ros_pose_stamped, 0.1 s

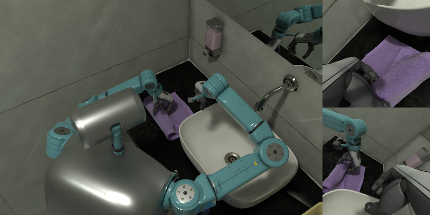R 541 -117 243, 0 0 -100, 81 59 0, 30, tips 15 24 124, 21 69 125, 4 70 126. L 582 86 44, -24 16 -96, -79 54 29, 41, tips 14 -11 124, 21 -67 126, 4 -67 125. Base. Camera -313 -422 1235, 58 33 -75, 45 -89 -4
right_pose: {position: {x: 0.5408, y: -0.1175, z: 0.2433}, orientation: {x: -0.453, y: -0.891, z: -0.001, w: 0.001}}
right_gripper: {position: 0.0305}
right_thumb: {thumb_x: 0.0150, thumb_y: 0.0240, thumb_z: 0.1242}
right_index: {index_x: 0.0209, index_y: 0.0694, index_z: 0.1253}
right_middle: {middle_x: 0.0041, middle_y: 0.0697, middle_z: 0.1256}
left_pose: {position: {x: 0.5822, y: 0.0865, z: 0.0439}, orientation: {x: 0.465, y: -0.873, z: -0.127, w: 0.071}}
left_gripper: {position: 0.0411}
left_thumb: {thumb_x: 0.0138, thumb_y: -0.0112, thumb_z: 0.1243}
left_index: {index_x: 0.0212, index_y: -0.0673, index_z: 0.1255}
left_middle: {middle_x: 0.0040, middle_y: -0.0672, middle_z: 0.1254}
base: {forward: 0.0000, left: 0.0000, turn_left: 0.000}

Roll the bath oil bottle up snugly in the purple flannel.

right_pose: {position: {x: 0.5407, y: -0.1175, z: 0.2433}, orientation: {x: -0.453, y: -0.892, z: -0.001, w: 0.001}}
right_thumb: {thumb_x: 0.0150, thumb_y: 0.0234, thumb_z: 0.1242}
right_index: {index_x: 0.0205, index_y: 0.0700, index_z: 0.1251}
left_pose: {position: {x: 0.5816, y: 0.0864, z: 0.0438}, orientation: {x: 0.459, y: -0.861, z: -0.194, w: 0.103}}
left_gripper: {position: 0.0265}
left_thumb: {thumb_x: 0.0168, thumb_y: -0.0422, thumb_z: 0.1183}
left_index: {index_x: 0.0203, index_y: -0.0464, index_z: 0.1194}
left_middle: {middle_x: 0.0041, middle_y: -0.0562, middle_z: 0.1224}
base: {forward: 0.0001, left: 0.0000, turn_left: 0.000}
